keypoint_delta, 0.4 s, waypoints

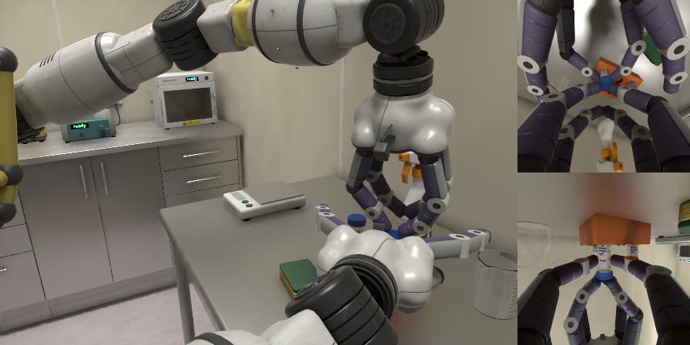R 224 334 611, 46 20 87, -88 0 47, 20, tips 29 -21 233, 29 25 233, -29 132 227, -29 -132 227. L 241 301 633, 12 98 17, -82 0 57, 11, tips 29 20 233, 29 -17 233, -29 -11 234, -29 8 234. Camera 448, -1 31 95, 100 4 0

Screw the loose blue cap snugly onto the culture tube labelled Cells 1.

R500500500488500507514500493t500521491i500469487m500500500r500500500 L499505499526500487499500490t500480491i500531485m500533482r500466481
